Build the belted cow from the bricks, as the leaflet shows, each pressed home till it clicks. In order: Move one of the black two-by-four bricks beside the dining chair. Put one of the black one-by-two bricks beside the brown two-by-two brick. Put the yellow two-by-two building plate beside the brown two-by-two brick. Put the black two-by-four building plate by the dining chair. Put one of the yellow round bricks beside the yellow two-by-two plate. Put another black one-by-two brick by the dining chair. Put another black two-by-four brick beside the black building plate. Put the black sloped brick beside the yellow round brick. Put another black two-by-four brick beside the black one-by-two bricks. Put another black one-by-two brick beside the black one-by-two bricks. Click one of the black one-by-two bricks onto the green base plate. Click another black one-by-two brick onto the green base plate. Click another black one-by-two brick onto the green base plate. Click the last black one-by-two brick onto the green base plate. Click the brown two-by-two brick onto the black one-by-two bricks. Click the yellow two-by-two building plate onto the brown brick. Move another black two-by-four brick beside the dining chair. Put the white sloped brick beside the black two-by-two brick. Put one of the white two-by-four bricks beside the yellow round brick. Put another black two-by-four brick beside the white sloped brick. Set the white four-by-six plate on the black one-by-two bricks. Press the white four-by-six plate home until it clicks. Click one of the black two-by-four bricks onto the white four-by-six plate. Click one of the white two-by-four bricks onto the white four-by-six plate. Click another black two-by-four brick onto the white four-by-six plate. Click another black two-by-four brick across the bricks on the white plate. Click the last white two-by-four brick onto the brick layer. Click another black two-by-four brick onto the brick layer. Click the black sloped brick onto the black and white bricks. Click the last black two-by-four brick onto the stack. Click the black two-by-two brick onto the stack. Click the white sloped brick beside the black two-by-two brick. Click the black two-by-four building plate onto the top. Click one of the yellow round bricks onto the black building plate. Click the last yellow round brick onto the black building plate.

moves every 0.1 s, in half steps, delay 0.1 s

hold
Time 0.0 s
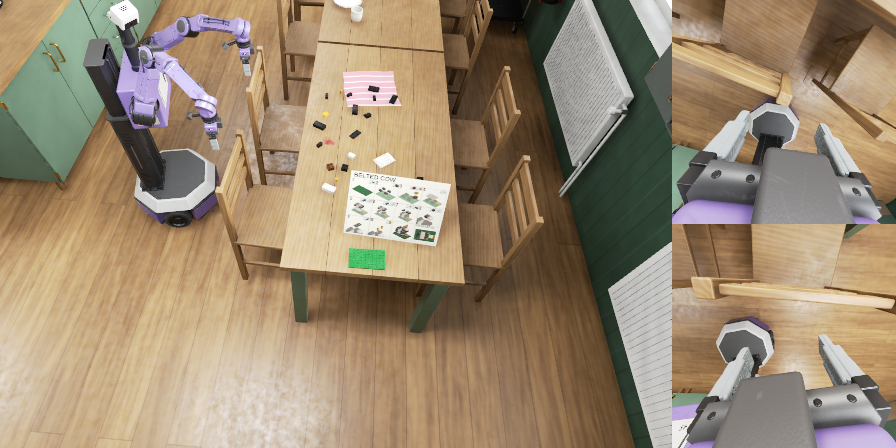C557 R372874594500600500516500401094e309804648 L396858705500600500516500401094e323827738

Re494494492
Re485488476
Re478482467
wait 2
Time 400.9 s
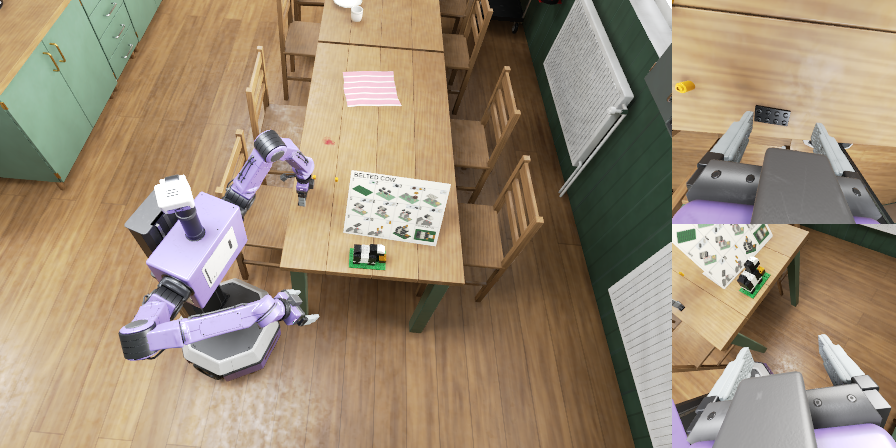C557 R488839383551576541562500422094e380793336 L474910546501600499485499401084e451784507

hold
hold
hold
hold
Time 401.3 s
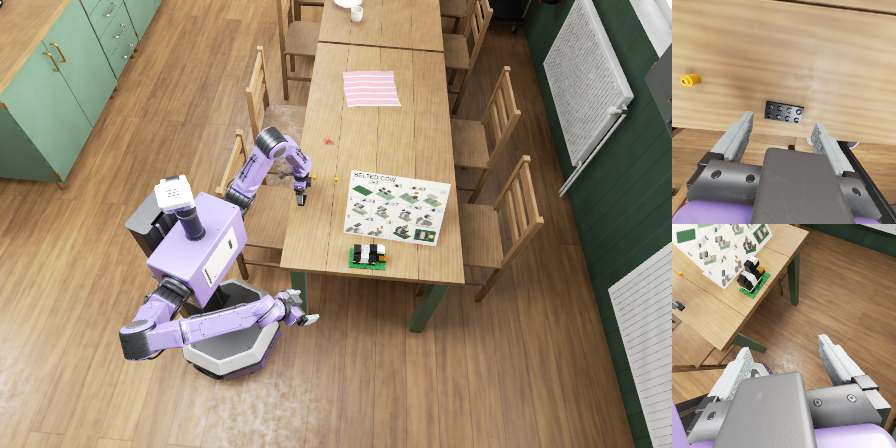C557 R488839383551576540562500422094e380793336 L472912550500600500485500401084e452785511

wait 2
L500524500
L500546500500500500495
L500562500
L501560502
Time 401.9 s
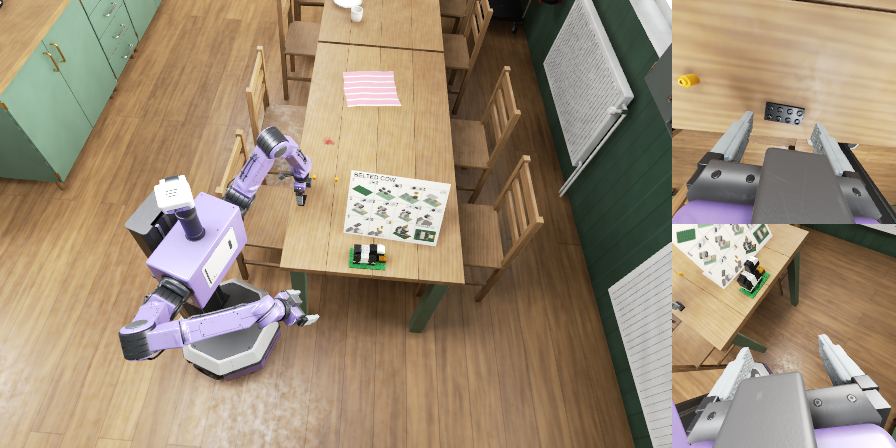C557 R488839383551576541562500422094e380793336 L472914550500600500485500401080e453787513

L501542502
hold
hold
hold
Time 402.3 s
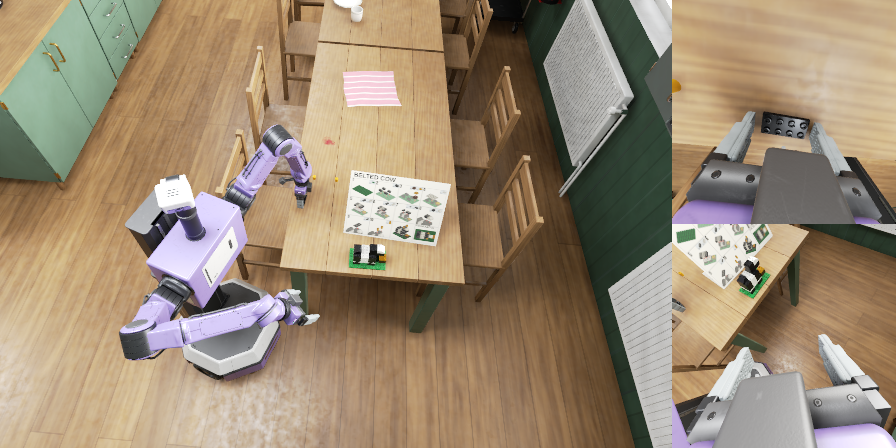C557 R488839383551576540562500422094e380793336 L473922550500600500485500401079e456791519

hold
L499500498500500500460
L499500498500500500460
L499500498500500500460
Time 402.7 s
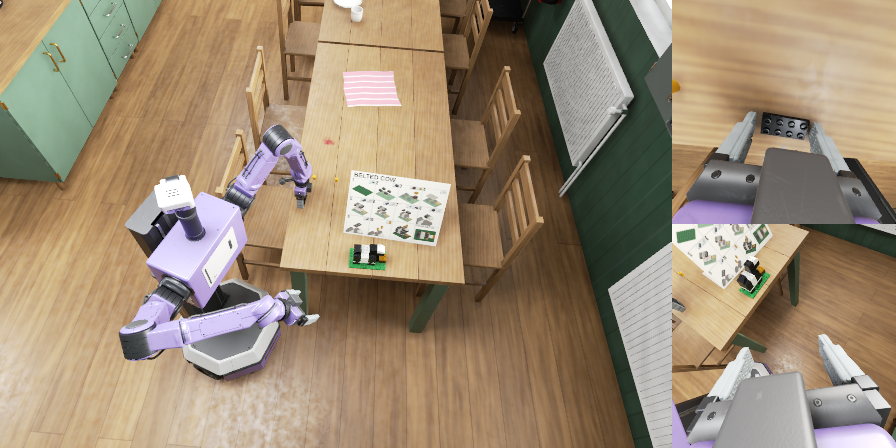C557 R488839383551576540562500422094e380793336 L473922550500600500485500401063e456791519

L500500500500500500490
L500496500500500500490
L505472496500500500490
L510446487e487472445
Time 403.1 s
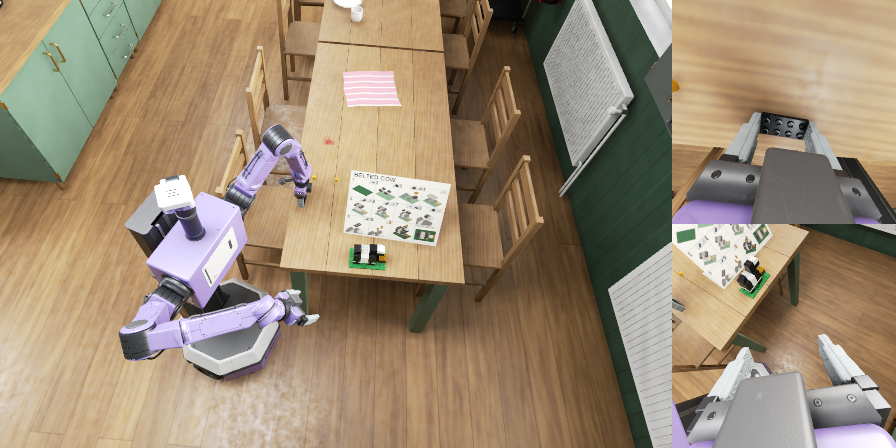C557 R488839383551576540562500422094e380793336 L472922550500600500485500401063e456791519

L531428465e487466412
L552424436500498500500e489470391
L572432412e493478383
L582440399498496501500e491488384
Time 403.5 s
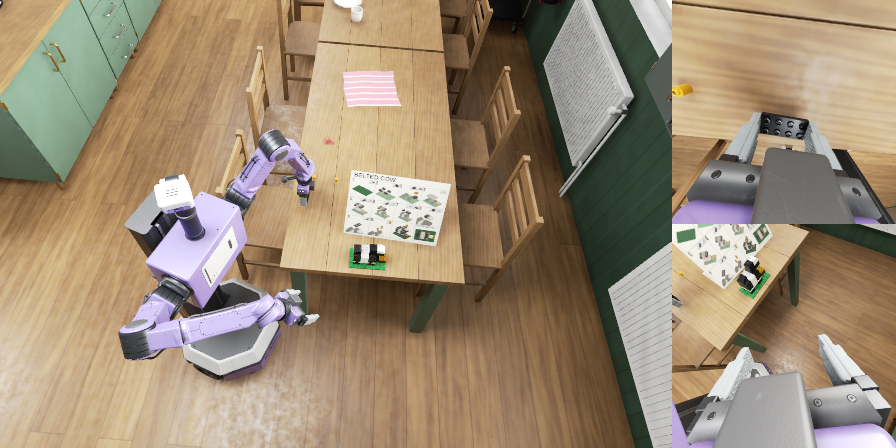C557 R488839383551576540562500422094e380793336 L479910543500600501486501401063e454785504

L588446394e490494393
L589450392497496500500e489500401
L590450393
L592452392499496498500
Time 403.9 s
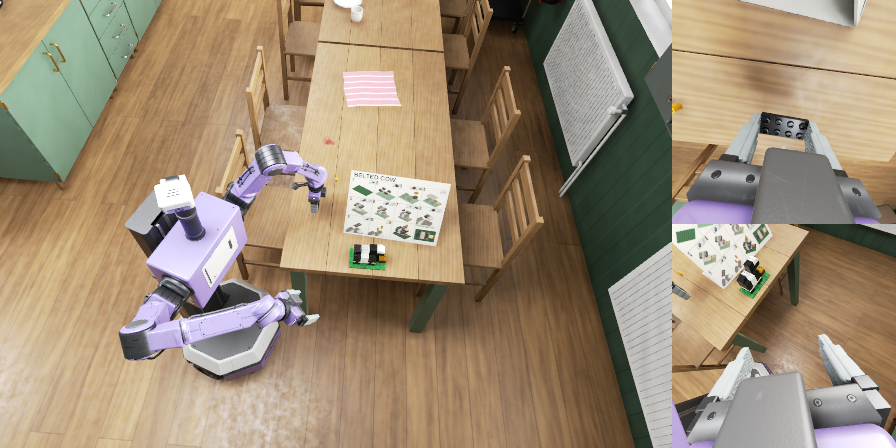C557 R488839383551576540562500422094e380793336 L491903528500600501487501401063e453785491

L597454393
L598458394498496501500
L602460396498496501500e509524446
L606464398497496500500e518528454
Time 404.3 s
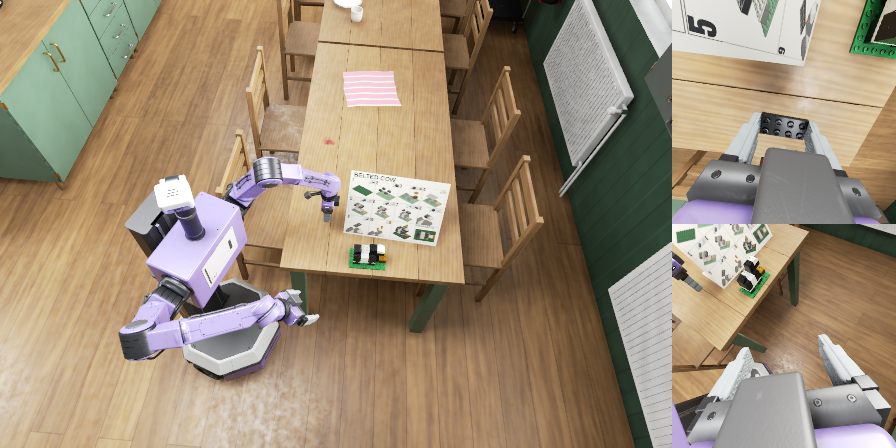C557 R488839383551576540562500422094e380793336 L505896512500600501489501401063e451786478

L610468400499496498500
L613470404499496498500
L615474407499496498500
L616476409499496498500
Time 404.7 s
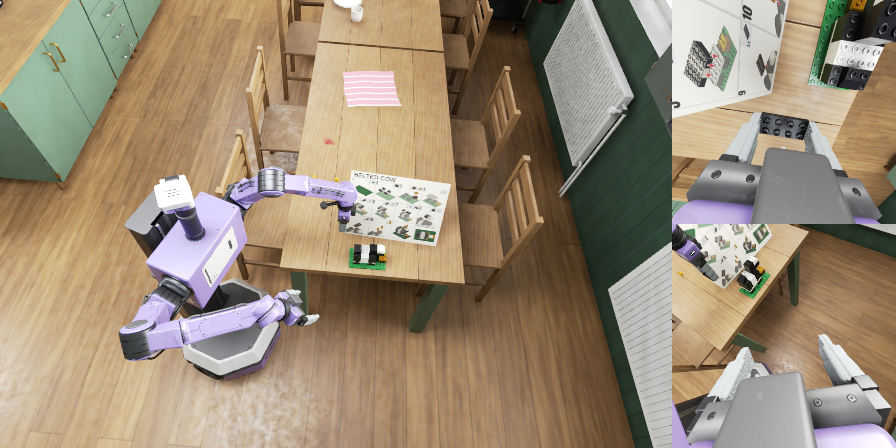C557 R488839383551576540562500422094e380793336 L522891497500600500492500400063e455791472

L618478410499496498500e555552487
L616480411499496498500
L610486416499496498500
L597494426
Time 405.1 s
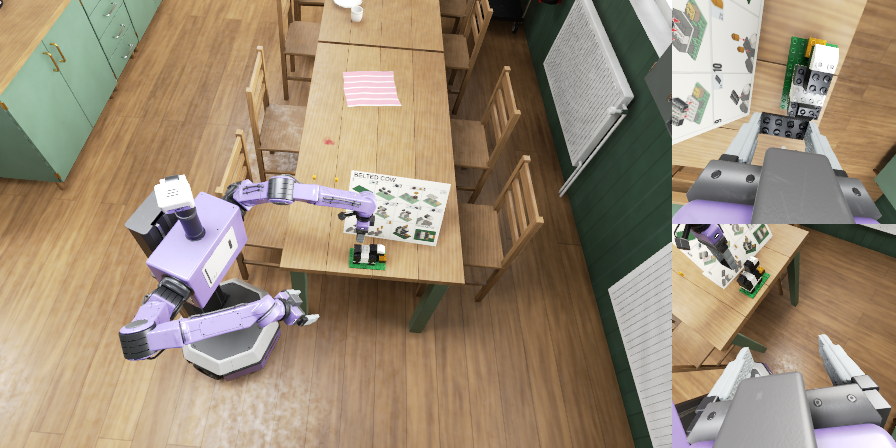C557 R488839383551576540562500422094e380793336 L540887483499600500494500400063e463798469

L574516445
L548534467499498498500
L525534484
hold
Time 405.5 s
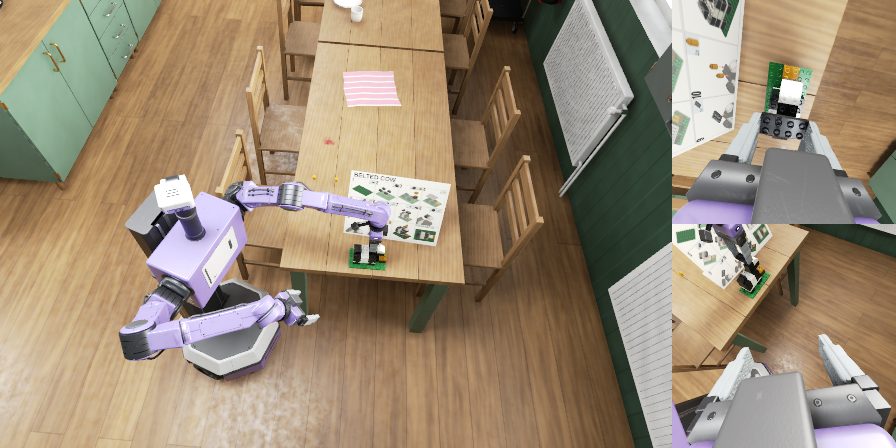C557 R488839383551576540562500422094e380793336 L551890474500600500495500400063e471807470

L504510499
hold
hold
hold
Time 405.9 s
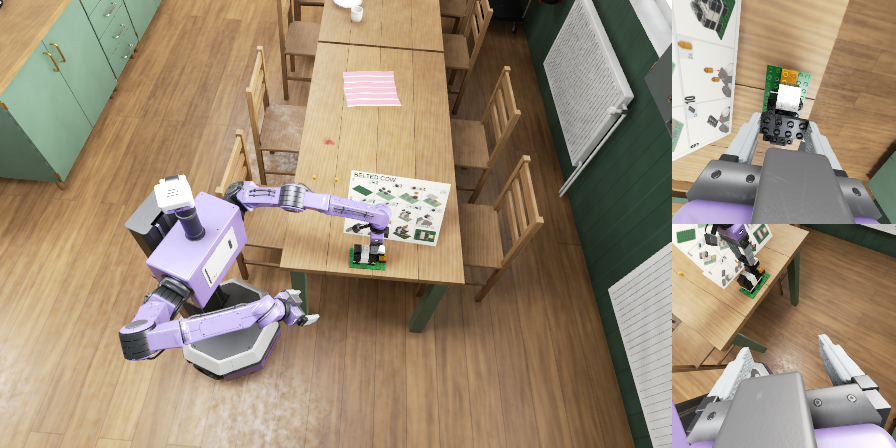C557 R488839383551576540562500422094e380793336 L552892473500600500495500400063e473810470

L500508500
L500514500
L499516498
L500512500
hold
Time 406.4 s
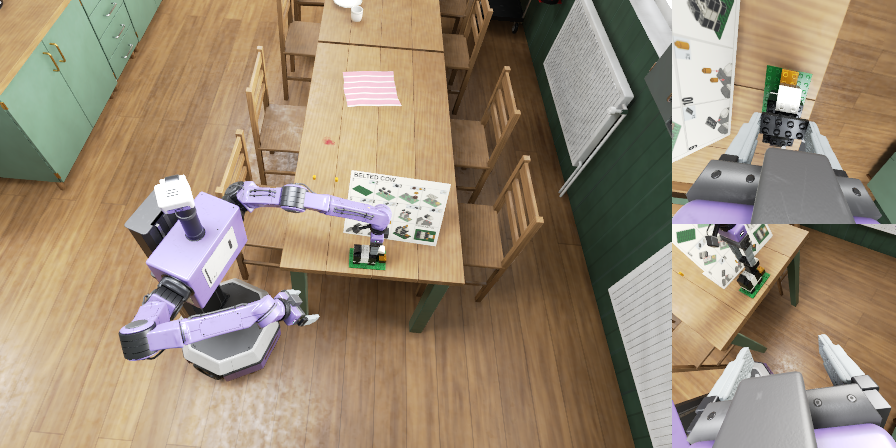C557 R488839383551576540562500422094e380793336 L552893473500600500495500400063e473810470

L500502500
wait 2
L500500500
L500496500
L502496499
hold
L502500499
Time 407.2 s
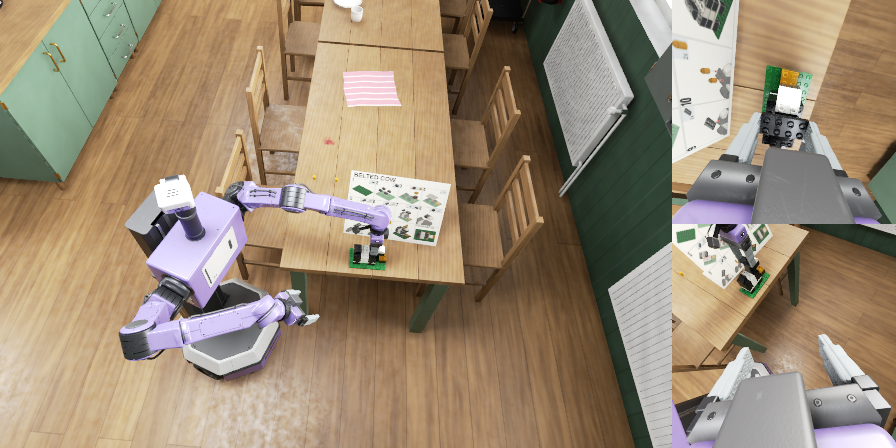C557 R488839383551576540562500422094e380793336 L552894473500600500495500400063e473810470

L500504500
L500506500
hold
hold
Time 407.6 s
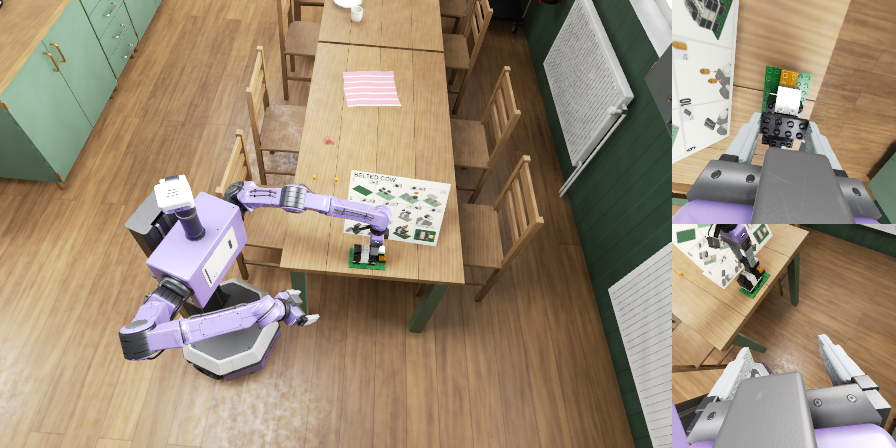C557 R488839383551576540562500422094e380793336 L552894473500600500495500400063e473811470

hold
L500506500
L500510500
L500516500
L500518500
L500520500
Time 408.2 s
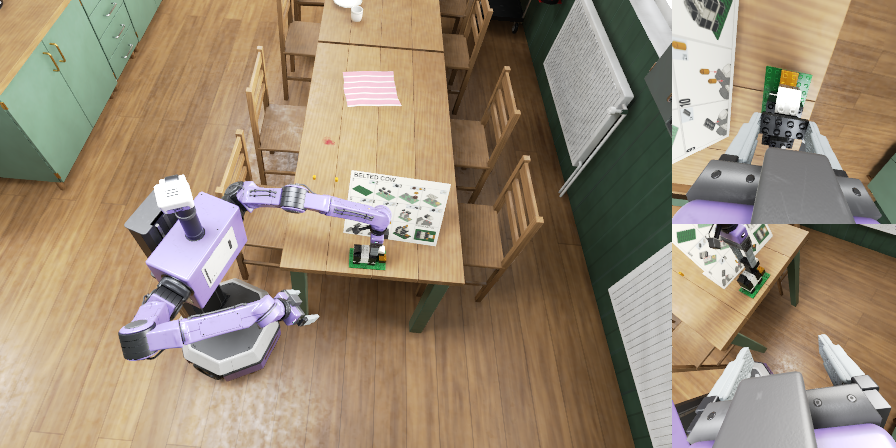C557 R488839383551576540562500422094e380793336 L552894473501600500495500400063e474811470

hold
L500514500
hold
hold
L500516500
L500518500
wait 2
L500510500
L500502500
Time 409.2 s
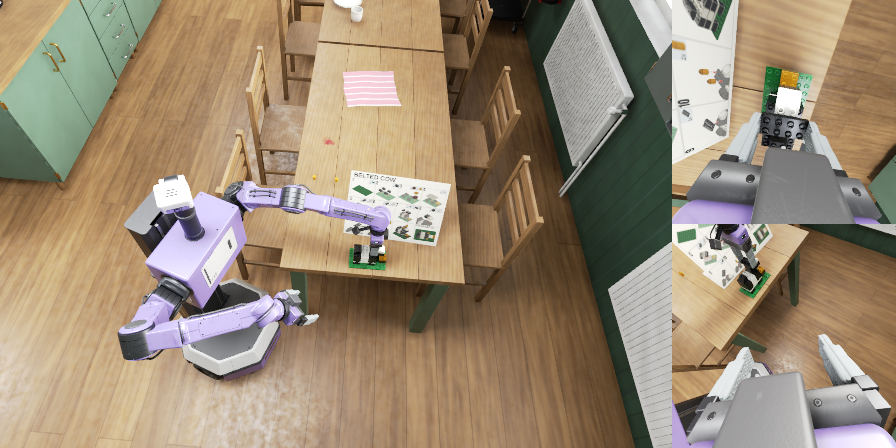C557 R488839383551576540562500422094e380793336 L552895473501600500495500400063e474811470

L500500500
L500500500500500500510
L500500500500500500509
hold
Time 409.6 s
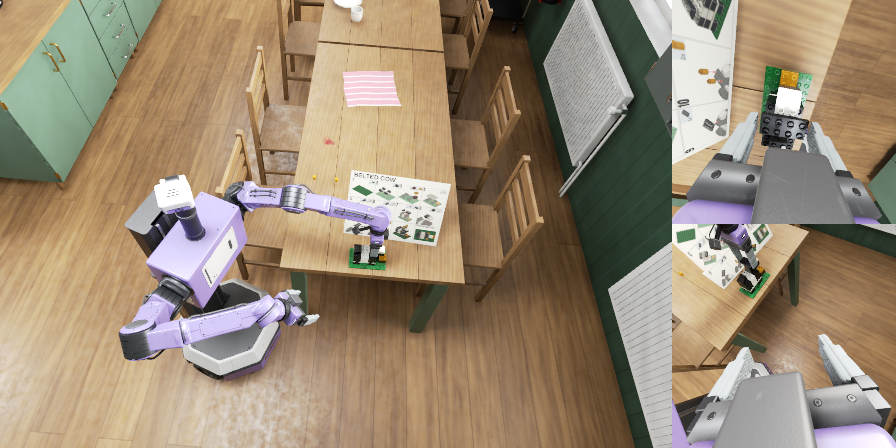C557 R488839383551576540562500422094e380793336 L552895473500600500495500400072e474811470

hold
L498494501
L497472502e492490496
L489448508
L461444531
L429456558
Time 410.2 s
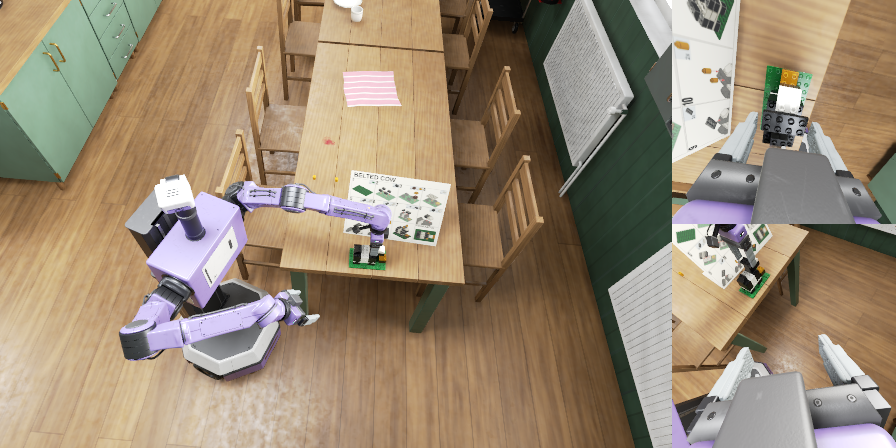C557 R488839383551576540562500422094e380793336 L552892474500600500495500400072e472809469

L400478580
L387496589501500502464e433432500
L380508594e435440503
L382514595501500502500e440448507
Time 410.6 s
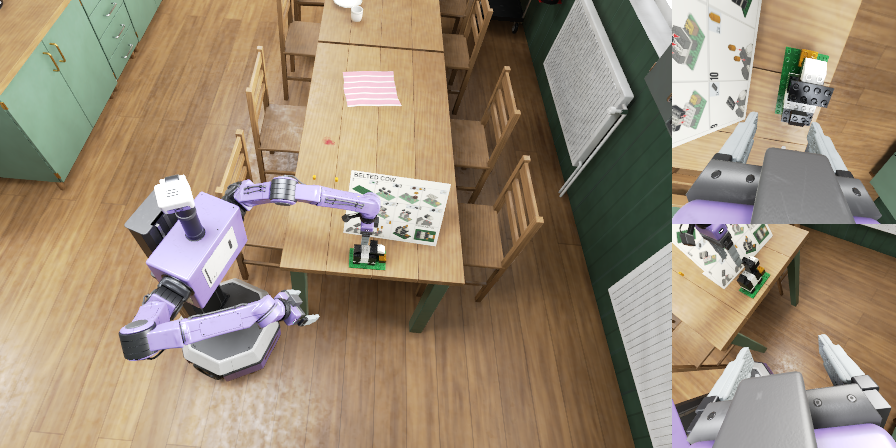C557 R488839383551576541562500422094e380793336 L537887485501600500495500400045e461796470

L380514597e445452513
L380514597e450456520
L382516600e455460526
L386518602e463466535
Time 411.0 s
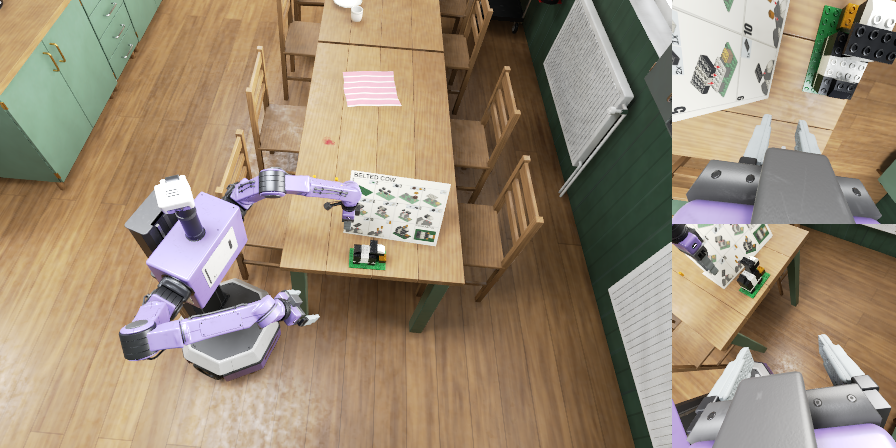C557 R488839383550576541562500422094e380793336 L522889498501600500495500400036e454791472

L401522611e480474547
L418524621e499482558
L439530633e521492572
L459534640e536502585
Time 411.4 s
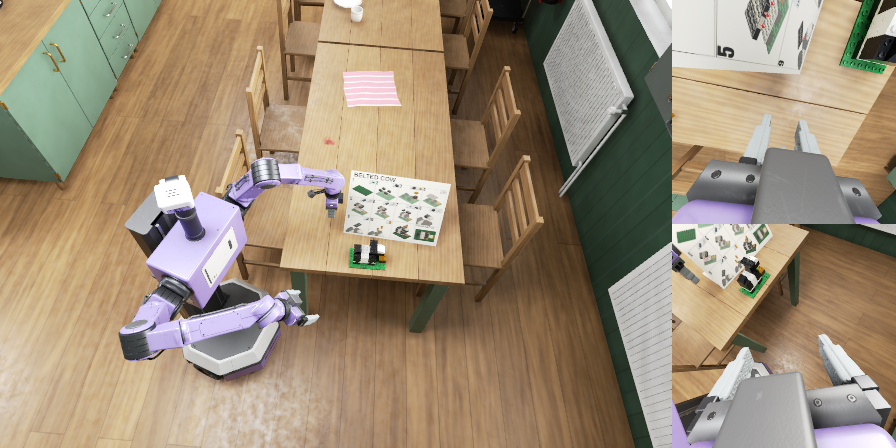C557 R488839383551576541562500422094e380793336 L506892515501600500495500400036e450786478

L480538644e550514595
L498538648e555526601
L515540648e559538603
L525540648e559548606
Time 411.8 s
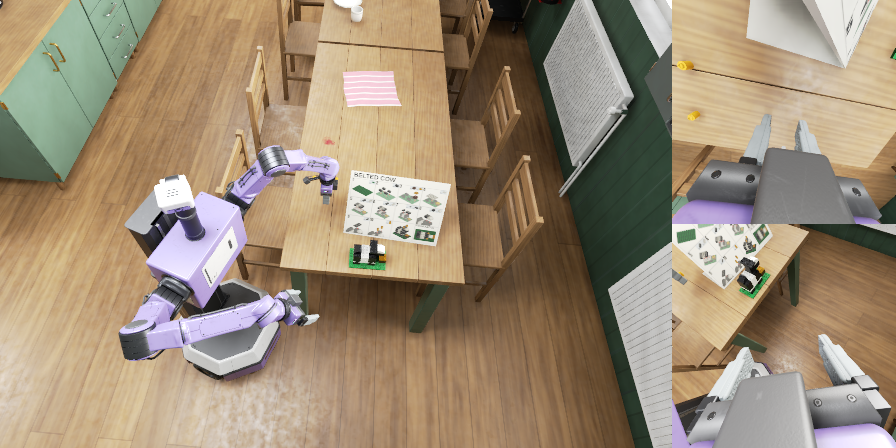C557 R488839383551576541562500422094e380793336 L502898539500600499495499400036e459788497

L534540647e556558605
L539540646e550566605
L540540645e545574604
L539540640e538578601
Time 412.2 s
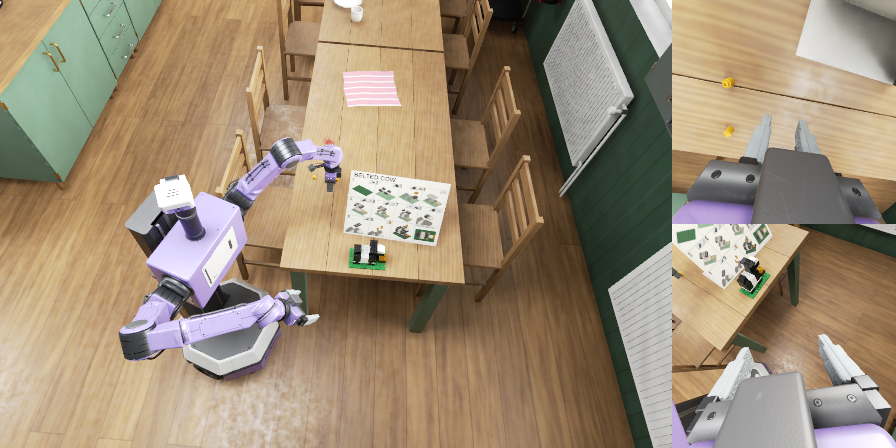C557 R488839383551576541562500422094e380793336 L506903559500600499495499400036e465794509

L533542622e531576589
L526542598
L518532564
hold
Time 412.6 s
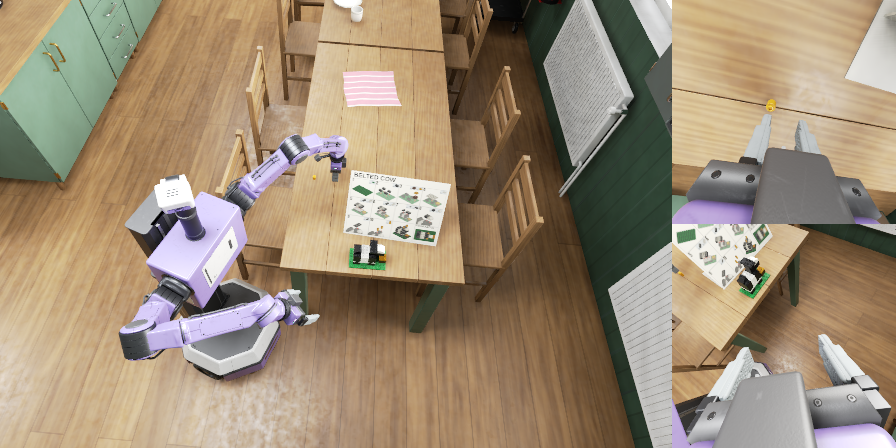C557 R488839383551576540562500422094e380793336 L511909578500600499495499400036e470806523

hold
hold
hold
hold
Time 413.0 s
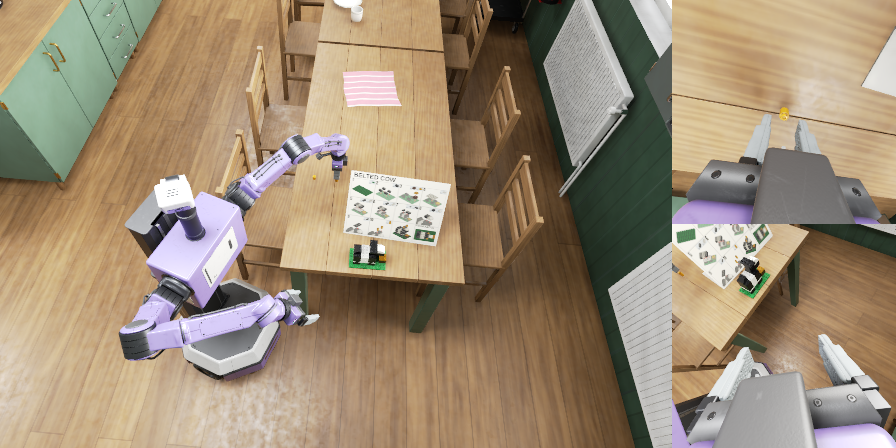C557 R488839383551576540562500422094e380793336 L513912582500600500495500400036e471809526

L501512502
L502526499500500500495
L502536499
L502538499
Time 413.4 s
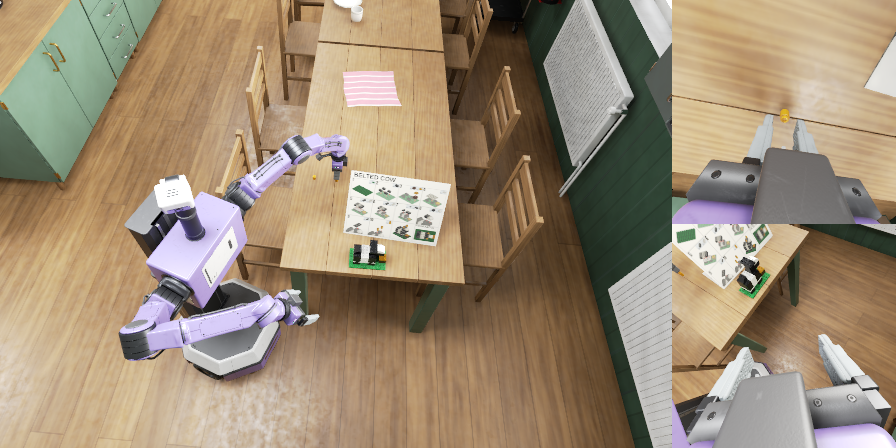C557 R488839383551576540562500422094e380793336 L513914582500600500495500400031e472810527

L502538499
L500534500
L500526500
hold
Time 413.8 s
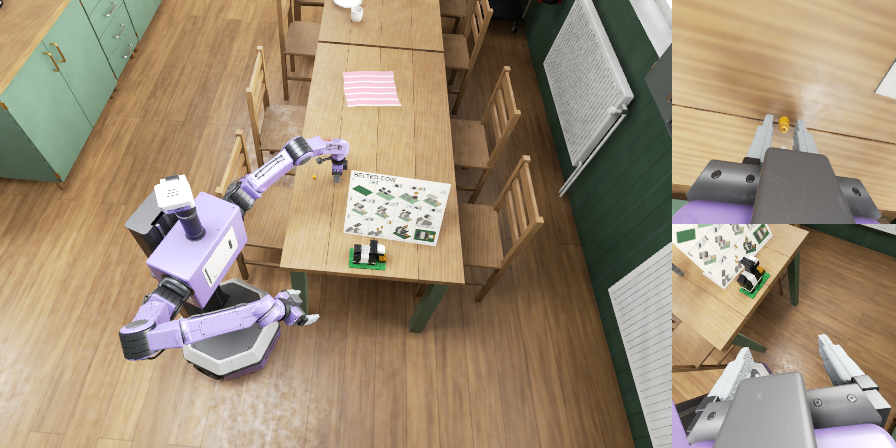C557 R488839383551576540562500422094e380793336 L513920582500600500495500400031e473814529

hold
hold
hold
L499500498500500500469
hold
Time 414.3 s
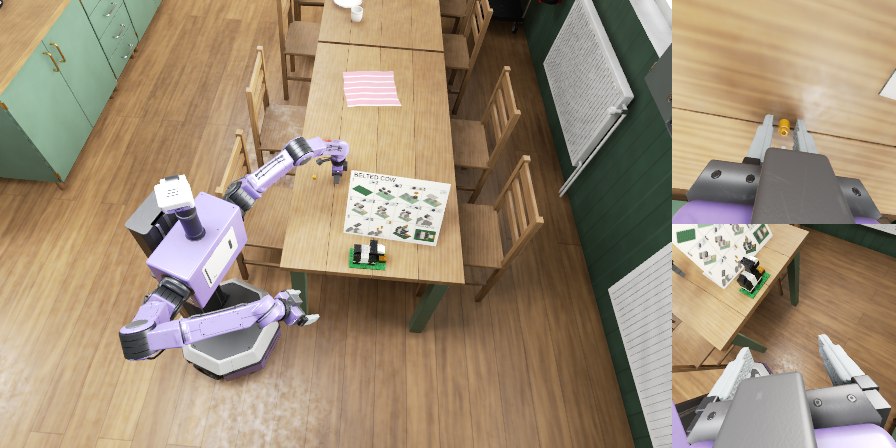C557 R488839383551576540562500422094e380793336 L513921582500600500495500400031e473814529

hold
hold
L499484498
L499456496
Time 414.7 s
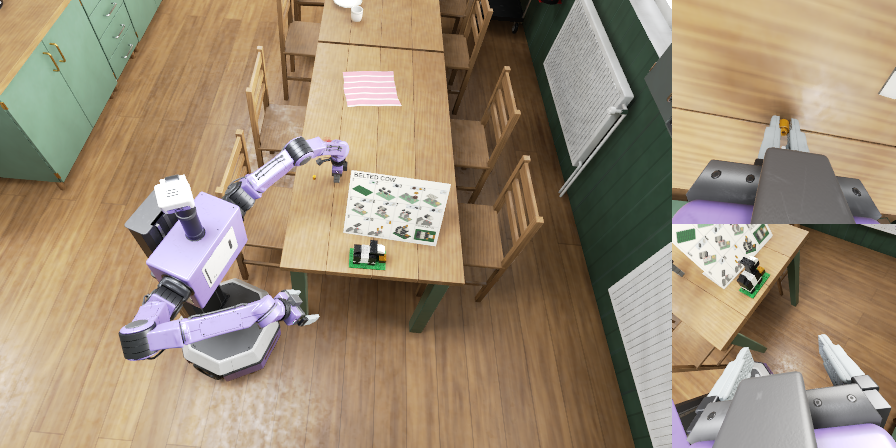C557 R488839383551576540562500422094e380793336 L513921582500600500495500400014e473814529

L493430473
L481420437
L470424400e473414413
L461434374e468414397
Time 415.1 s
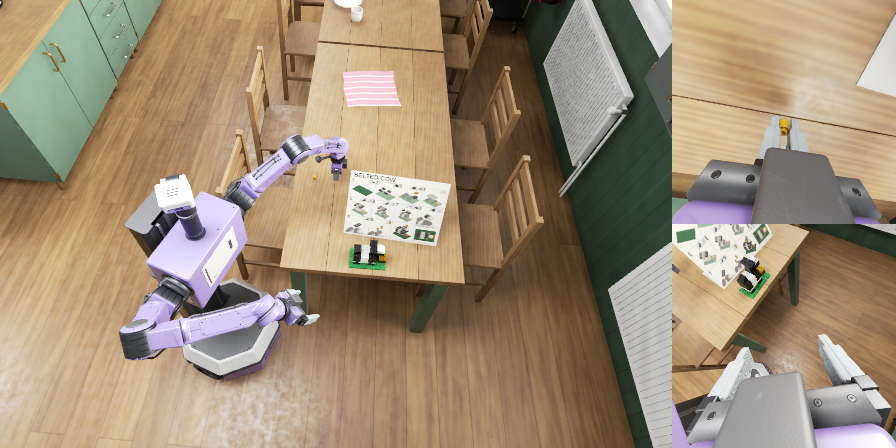C557 R488839383551576540562500422094e380793336 L511910575501600500495500400014e470804521

L457444362
L455452356
L457454355
L459454354
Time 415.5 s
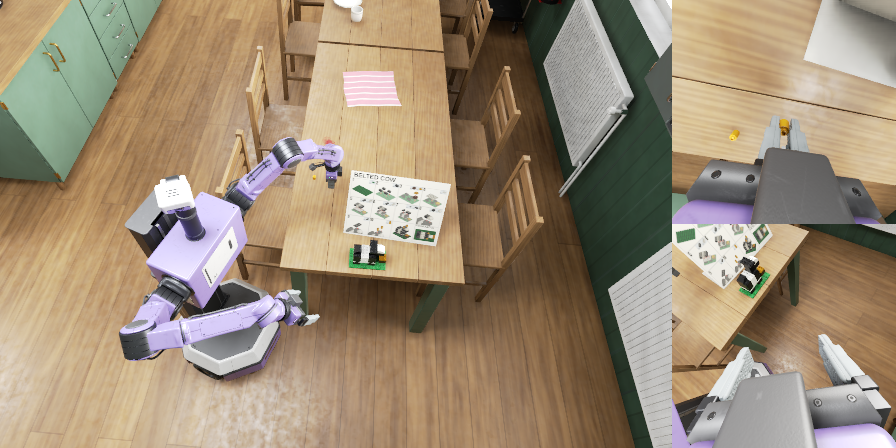C557 R488839383550576540562500422094e380793336 L505902554501600501495501400014e463792504

L469454351e439454388
L485456352e440466390
L510458353e450482395
L535462357e462496406
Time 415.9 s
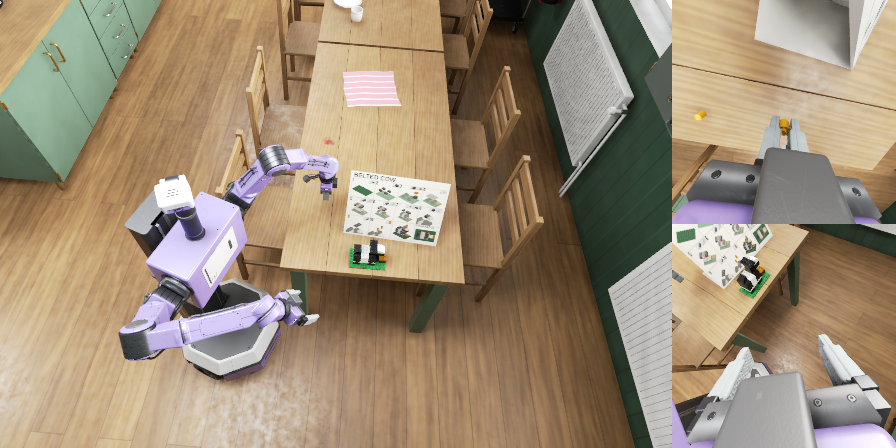C557 R488839383551576540562500422094e380793336 L501894531500600501495501400014e454786487

L561464365e479506421
L582468372e498516437
L601472380e516524451
L612476389e533532463
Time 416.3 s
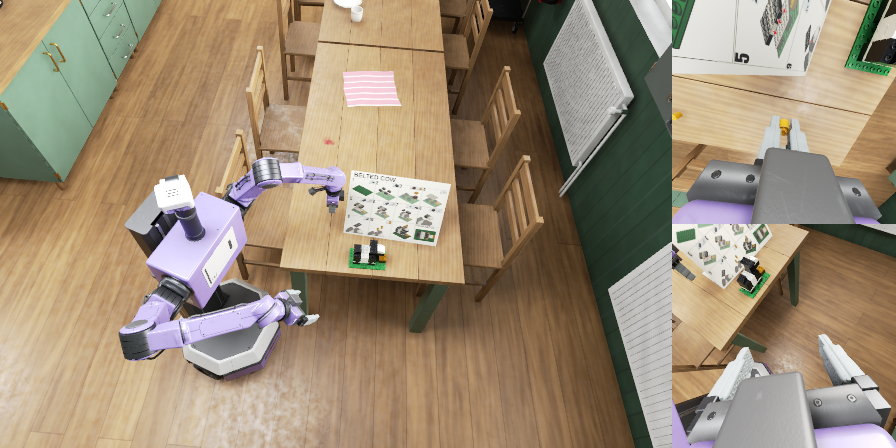C557 R488839383551576540562500422094e380793336 L510889513500600501495501400014e451786478

L621478398e545540474
L626480404e554546482
L630482406e560552490
L629482409e568558497
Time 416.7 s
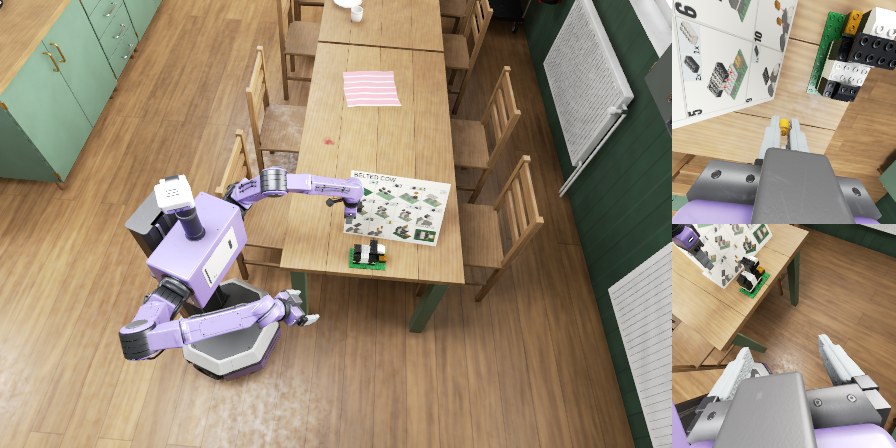C557 R488839383551576540562500422094e380793336 L528886498499600501495501400014e457792472

L626486411e568564501
L621490418e570570508
L599506432
L570528453
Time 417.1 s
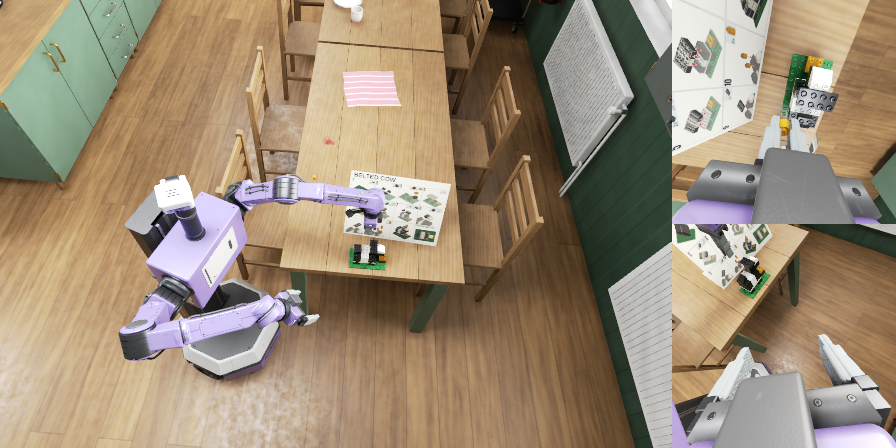C557 R488839383551576540562500422094e380793336 L547884484499600501495501400014e467801472

L541540472
hold
hold
hold
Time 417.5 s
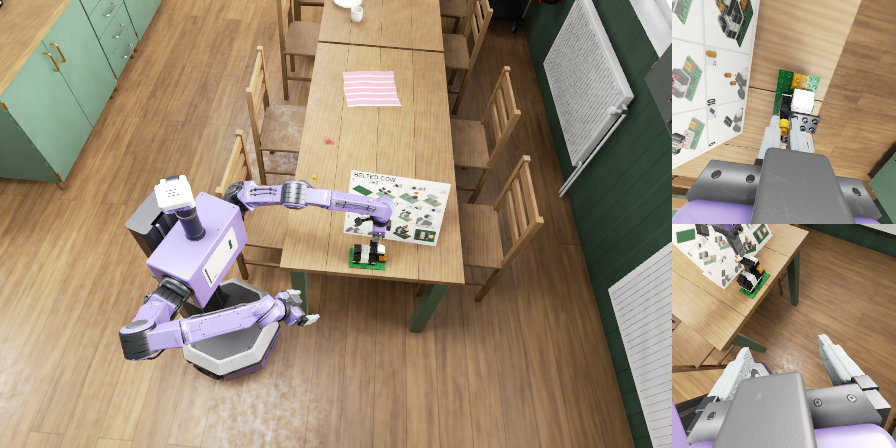C557 R488839383551576540562500422094e380793336 L554888480500600500495500400014e474809473

L500502500
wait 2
L502510499
L502516499
L503518498
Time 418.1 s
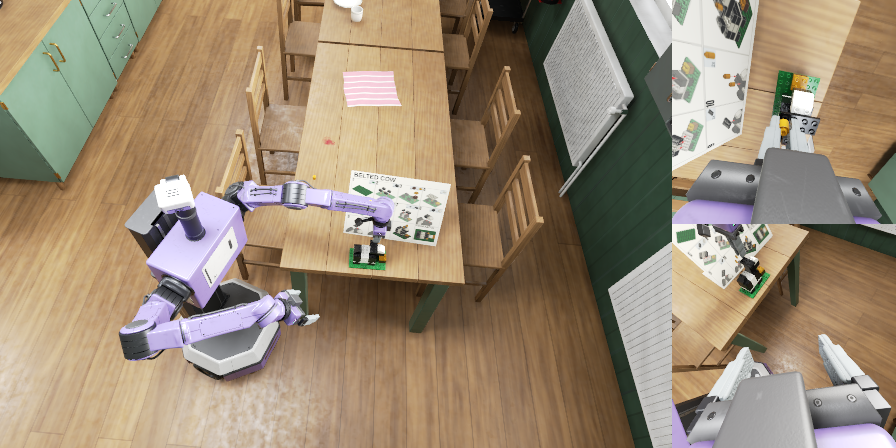C557 R488839383551576540562500422094e380793336 L554889479500600500495500400014e474810473

L502514499
hold
hold
hold
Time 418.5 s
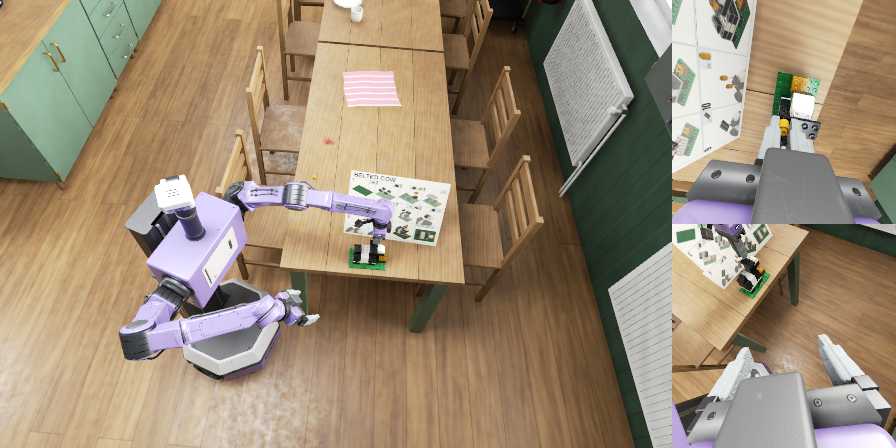C557 R488839383551576540562500422094e380793336 L555891479500600500495500400014e475811473

L500504500
L500508500
L500510500
L500512500
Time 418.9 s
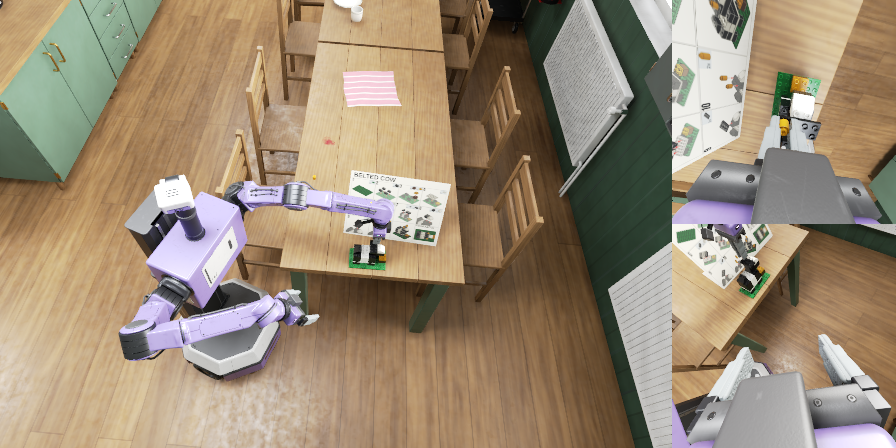C557 R488839383551576540562500422094e380793336 L555892479500600500495500400014e475811473

L500510500
L500508500
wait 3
L500510500
hold
hold
L500506500
L500502500
hold
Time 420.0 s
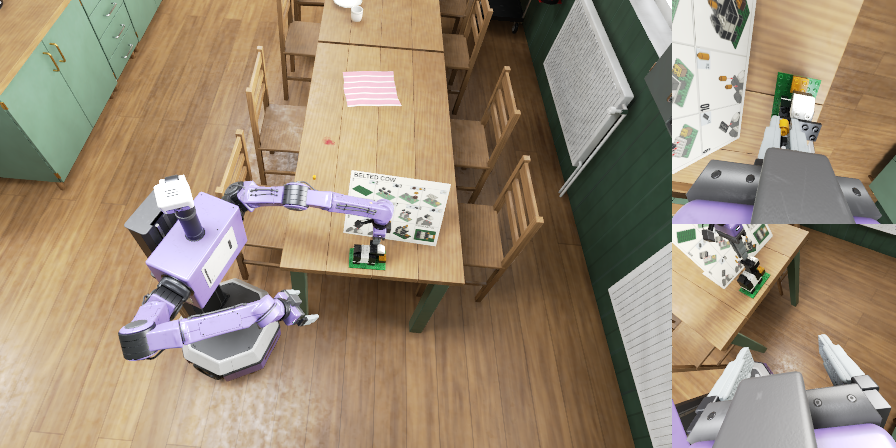C557 R488839383551576540562500422094e380793336 L555892479500600500495500400014e475811473

L500502500500500500510
L500502500500500500509
L500496500
L498468501
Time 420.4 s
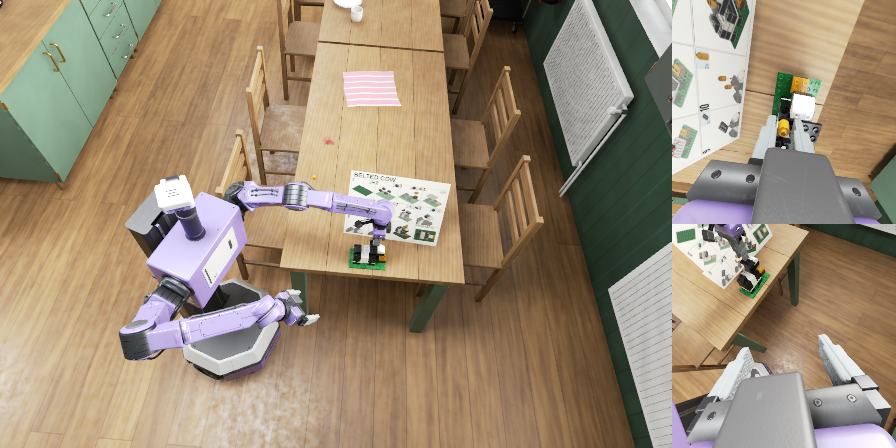C557 R488839383551576540562500422094e380793336 L555892479500600500495500400023e475811473

L494440505500500500512
L464426522e462446499
L429430542e438426494
L395448560e419414488
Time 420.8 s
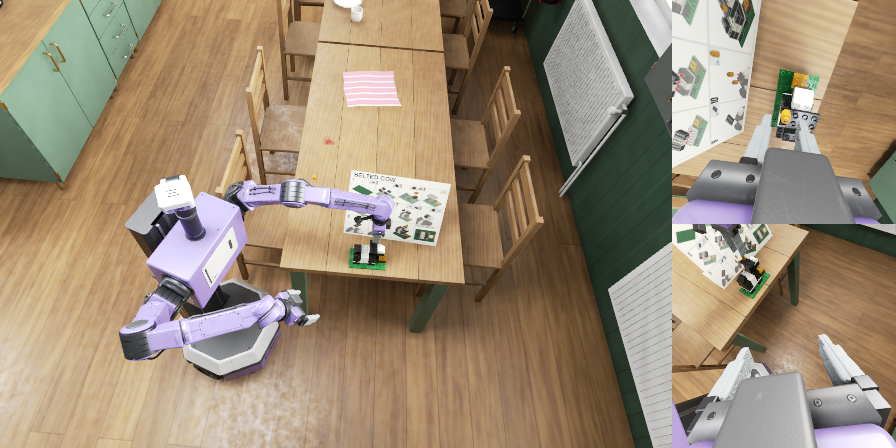C557 R488839383550576540562500422094e380793336 L552885481500600500495500400035e473808473

L376466572e411416491
L368482578e411424494
L368490583e416434500
L371500591e424444509
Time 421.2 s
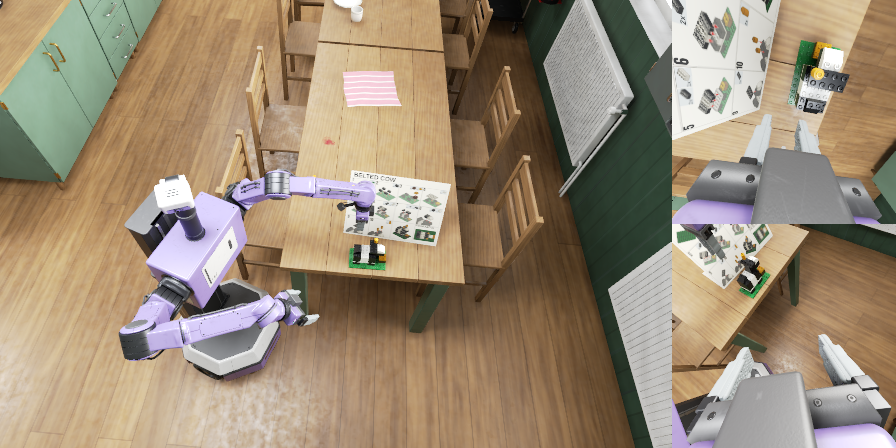C557 R488839383550576541562500422094e380793336 L534879491501600500495500400035e460795472

L377506599e435454516
L386516608e453464527
L397524616e470472537
L409532622e489478548
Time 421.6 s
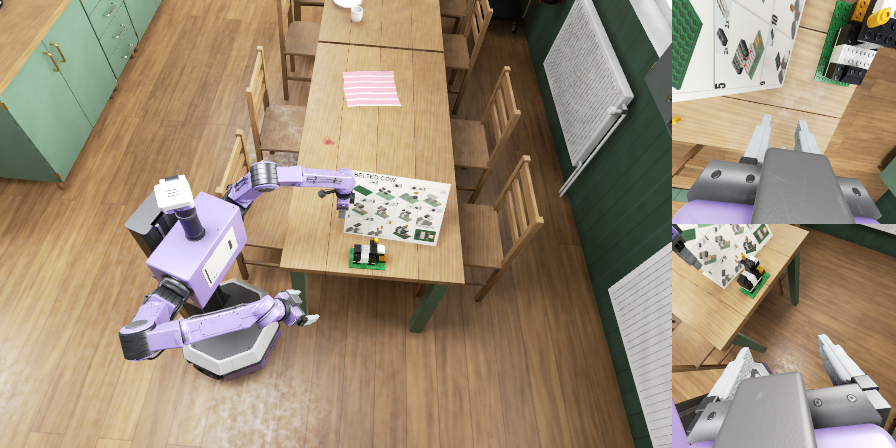C557 R488839383550576541562500422094e380793336 L516880507501600500495500400035e449787474

L418540628e504486559
L429546632e517492570
L436550635e527500580
L444554639e534506589
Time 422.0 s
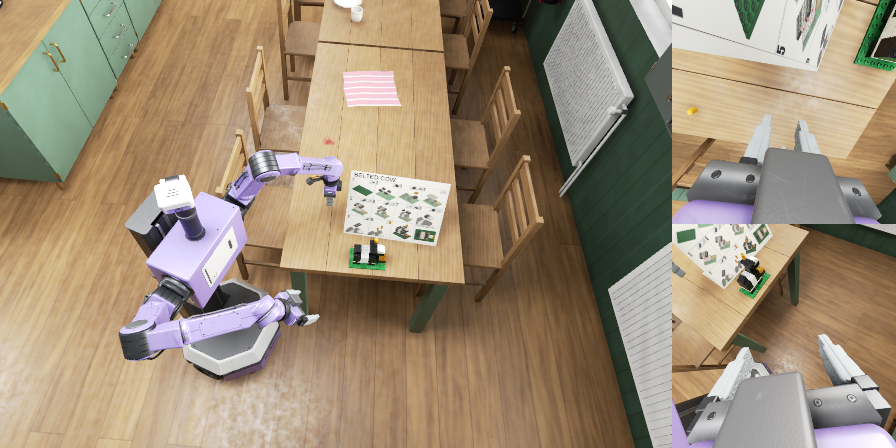C557 R488839383551576541562500422094e380793336 L503887529500600499495499400035e449783486

L449556640e539514596
L453560642e538520601
L455560643e536528605
L456560642
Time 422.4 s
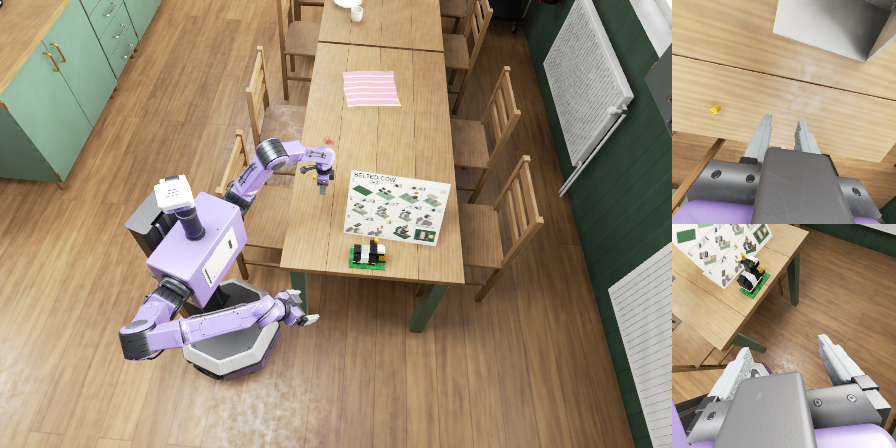C557 R488839383551576541562500422094e380793336 L496895550500600499495499400035e455786501

L456560642
L456560642
L455560638
L461558621
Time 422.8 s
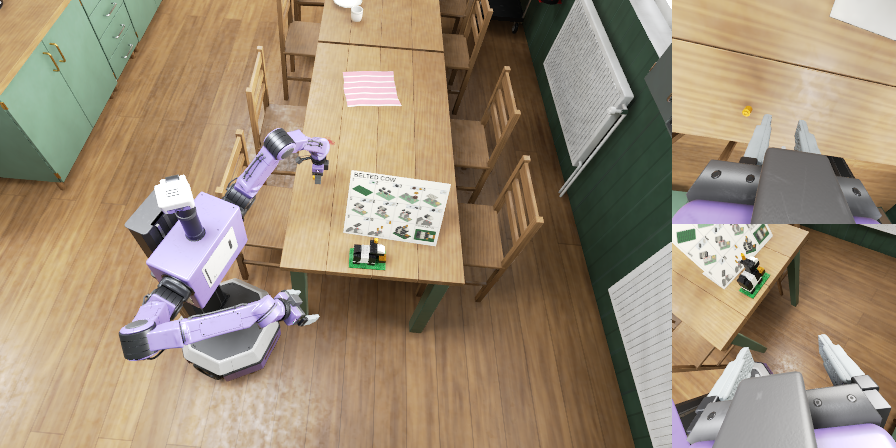C557 R488839383551576541562500422094e380793336 L490903569500600499495499400035e458790515

L467554597
L479538563
L489522533
hold
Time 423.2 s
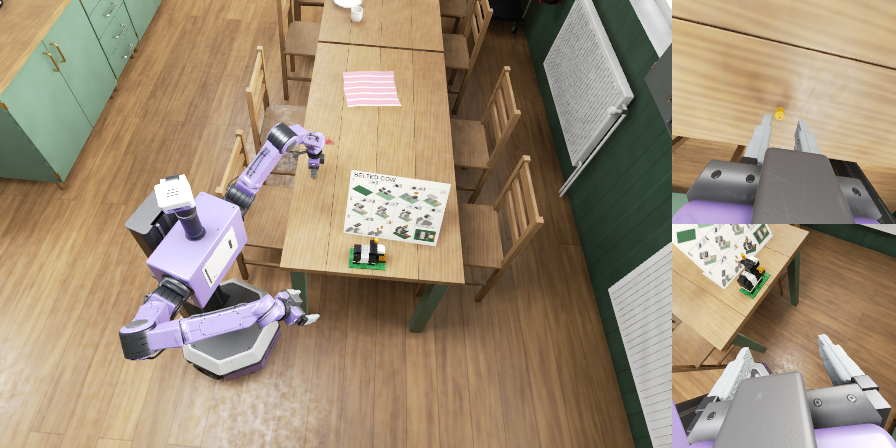C557 R488839383551576540562500422094e380793336 L485911583500600499495499400035e459797529

L498502504
hold
hold
L500514500
L502526499500500500495
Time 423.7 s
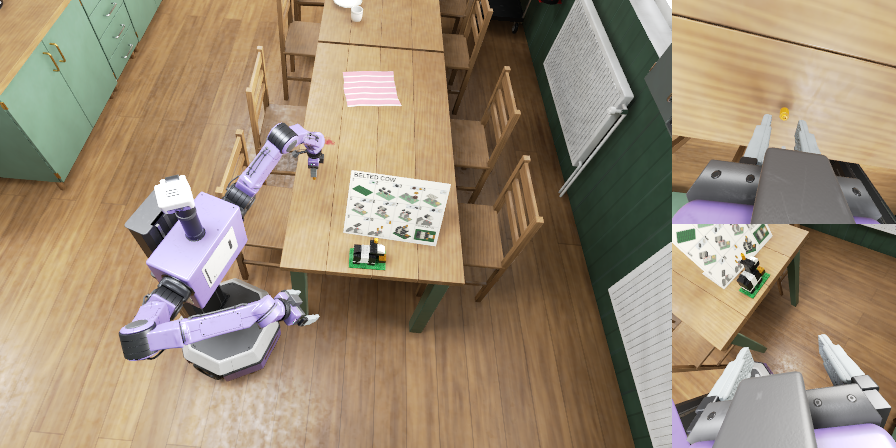C557 R488839383551576540562500422094e380793336 L485912584500600500495500400035e459798530

L502536499
L501538502
L500538500
L500536500
